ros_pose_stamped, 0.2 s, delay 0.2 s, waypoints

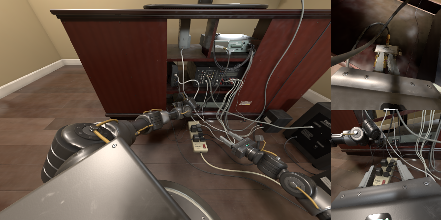R 614 73 96, 32 92 -24, 94 -33 0, 60. L 710 504 26, 29 73 -62, 90 -42 -8, 12. Head 45 41. Camera 110 59 617, 53 53 -66, 70 -71 0
right_pose: {position: {x: 0.6136, y: 0.0731, z: 0.0965}, orientation: {x: -0.642, y: -0.457, z: -0.502, w: 0.356}}
right_gripper: {position: 0.0596}
left_pose: {position: {x: 0.7103, y: 0.5037, z: 0.0255}, orientation: {x: -0.768, y: -0.468, z: -0.350, w: 0.263}}
left_gripper: {position: 0.0122}
head: {pan: 0.780, tilt: 0.722}

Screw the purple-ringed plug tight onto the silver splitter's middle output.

right_pose: {position: {x: 0.6135, y: 0.0733, z: 0.0968}, orientation: {x: -0.642, y: -0.457, z: -0.502, w: 0.356}}
left_pose: {position: {x: 0.7126, y: 0.5043, z: 0.0211}, orientation: {x: -0.777, y: -0.446, z: -0.323, w: 0.305}}
left_gripper: {position: 0.0062}
head: {pan: 0.782, tilt: 0.721}
